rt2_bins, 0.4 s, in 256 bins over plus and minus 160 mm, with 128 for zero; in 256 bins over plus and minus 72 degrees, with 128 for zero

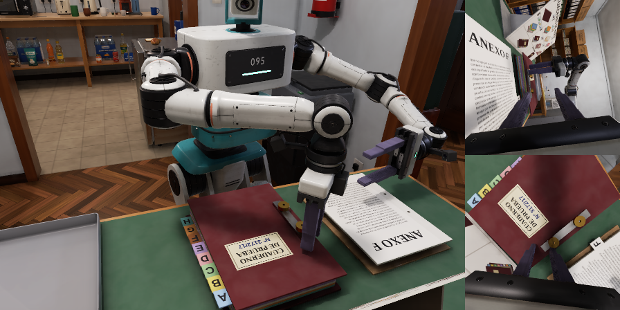R 565 -151 76, 0 0 -100, -50 86 0, 38. L 507 75 138, -1 -100 -5, 0 -5 100, 64. Base. Camera 907 -564 536, -74 48 -48, 53 85 2

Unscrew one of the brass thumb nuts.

0 110 131 128 128 128 128 180 128 128 128 128 128 128 127 128 128 128
